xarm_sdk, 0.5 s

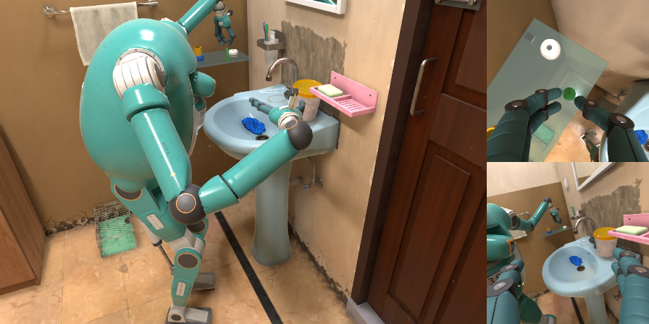R 387 -102 1024, -13 99 -7, 97 11 -21, 126, tips 0 -75 146, 12 74 147, -12 74 147. L 197 717 1017, 12 31 -94, 80 -60 -9, 18, tips 0 18 145, 12 -17 146, -12 -17 147. Base. Camera 310 -1084 1434, -3 85 -53, 100 1 -4
right.set_servo_cartesian([387.1, -101.9, 1024.1, -108.7, -77.3, 25.5])
right.set_gripper_position(850)
right.move_thumb(0.0, -74.9, 145.6)
right.move_index(11.5, 73.6, 146.7)
right.move_middle(-11.5, 73.6, 146.7)
left.set_servo_cartesian([197.2, 716.7, 1017.4, -174.5, -18.7, 51.5])
left.set_gripper_position(122)
left.move_thumb(0.0, 18.2, 145.0)
left.move_index(11.5, -17.1, 146.4)
left.move_middle(-11.5, -16.9, 146.6)
base.move(0.0, 0.0, 0.0)

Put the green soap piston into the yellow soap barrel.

right.set_servo_cartesian([387.2, -102.0, 1023.3, -108.6, -77.2, 25.4])
left.set_servo_cartesian([197.0, 718.1, 1018.1, -175.6, -5.7, 51.9])
left.set_gripper_position(131)
left.move_thumb(0.0, 18.9, 146.0)
left.move_index(11.5, -17.7, 146.5)
left.move_middle(-11.5, -17.7, 146.8)
